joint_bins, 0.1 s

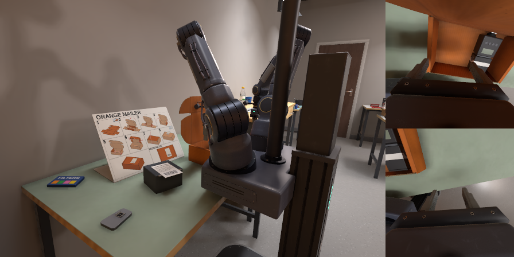R joints 7 -6 -38 135 -29 38 -24, 203 -392 148, 0 0 -100, -1 -100 0, 58. L joints -36 47 17 106 -34 50 83, 317 -93 142, 0 0 -100, 10 -99 0, 100. Torso joints 508. Base. Camera -259 744 415, 62 -75 -23, -76 -65 2

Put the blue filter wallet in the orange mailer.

128 128 128 128 128 128 128 135 135 119 126 139 128 124 125 232 128 128 128 128
